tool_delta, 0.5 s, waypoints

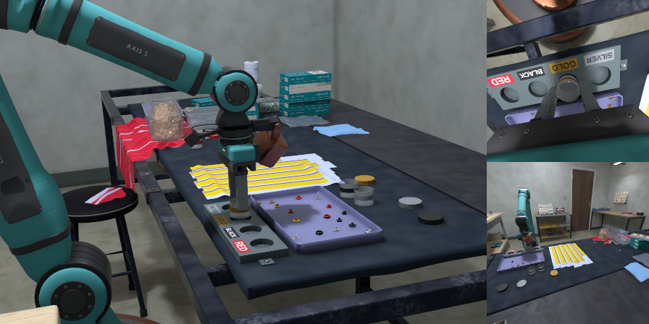R -30 410 1185, 0 100 0, -28 0 96, 41. Camera 464, -1 27 96, 100 5 0

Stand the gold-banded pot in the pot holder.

R500500509500500500496
